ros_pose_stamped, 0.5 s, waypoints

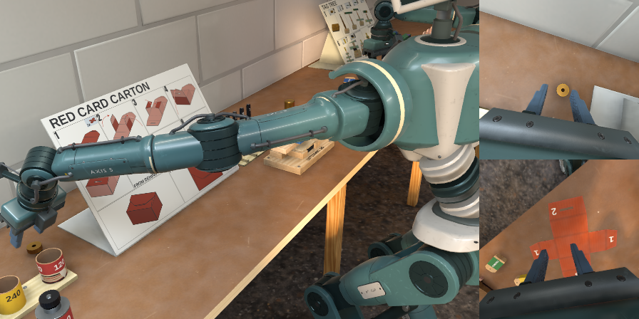R 409 -331 122, 0 -1 -100, 10 99 -1, 44. L 388 814 58, 49 18 -85, 34 -94 0, 44. Base. Camera -491 942 613, 70 -54 -47, -62 -78 -4
right_pose: {position: {x: 0.4090, y: -0.3311, z: 0.1220}, orientation: {x: 0.052, y: 0.999, z: -0.005, w: 0.002}}
right_gripper: {position: 0.0437}
left_pose: {position: {x: 0.3878, y: 0.8140, z: 0.0575}, orientation: {x: -0.948, y: -0.166, z: -0.267, w: 0.048}}
left_gripper: {position: 0.0438}
base: {forward: 0.0000, left: 0.0000, turn_left: 0.000}

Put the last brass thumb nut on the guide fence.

right_pose: {position: {x: 0.4089, y: -0.3312, z: 0.1216}, orientation: {x: 0.052, y: 0.999, z: -0.005, w: 0.002}}
left_pose: {position: {x: 0.4020, y: 0.8051, z: 0.0182}, orientation: {x: -0.948, y: -0.166, z: -0.266, w: 0.048}}
